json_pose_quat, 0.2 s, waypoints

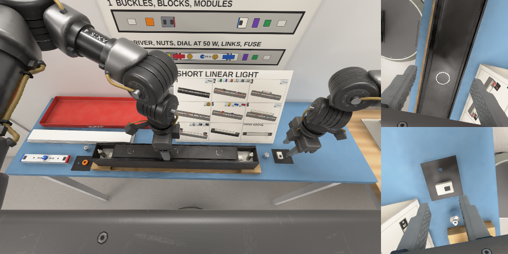R 390 -366 936, 1 0 -100, -100 3 -1, 39. L 369 75 993, -1 0 -100, 100 -3 -1, 72. Base. Head 0 57. Camera 120 -1 1498, 54 0 -84, 0 -100 0
{"right": {"position": [0.390, -0.366, 0.936], "rotation": [0.001, -0.698, 0.716, -0.003], "gripper": 0.039}, "left": {"position": [0.369, 0.075, 0.993], "rotation": [0.004, -0.717, -0.697, 0.000], "gripper": 0.072}, "base": [0.000, 0.000, 0.000], "head": [0.000, 1.001]}

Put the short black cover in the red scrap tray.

{"right": {"position": [0.390, -0.365, 0.942], "rotation": [-0.002, -0.698, 0.716, 0.000]}, "left": {"position": [0.370, 0.056, 0.969], "rotation": [0.001, -0.717, -0.697, 0.002]}}
